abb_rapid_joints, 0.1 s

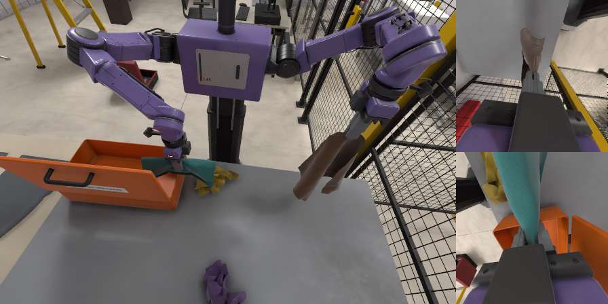R joints 114 32 62 107 -50 -84 0, 466 -96 1038, 0 1 -100, 100 1 0, 26. L joints 166 55 29 93 -12 -123 -29, 454 392 1279, -1 0 -100, -100 1 1, 2. Torso joints 838. Base. Camera 873 105 1657, -62 -5 -78, -14 99 4
T_ROB_R: MoveAbsJ [114.1,32.4,62.2,106.6,-49.5,-83.9,-0.1], vmax, fine, tool0;
T_ROB_R: g_MoveTo 25.7;
T_ROB_L: MoveAbsJ [166.3,55.3,29.4,93.1,-12.4,-123.2,-28.8], vmax, fine, tool0;
T_ROB_L: g_MoveTo 2.5;
Set_torso [838.2];
Set_base [0.0,0.0,0.0];

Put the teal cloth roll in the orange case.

T_ROB_R: MoveAbsJ [115.8,38.9,60.7,110.4,-50.1,-85.8,-2.4], vmax, fine, tool0;
T_ROB_R: g_MoveTo 19.9;
T_ROB_L: MoveAbsJ [166.5,55.2,29.4,93.0,-12.2,-123.4,-28.7], vmax, fine, tool0;
T_ROB_L: g_MoveTo 0.0;
Set_torso [837.1];
Set_base [-0.1,0.0,0.0];
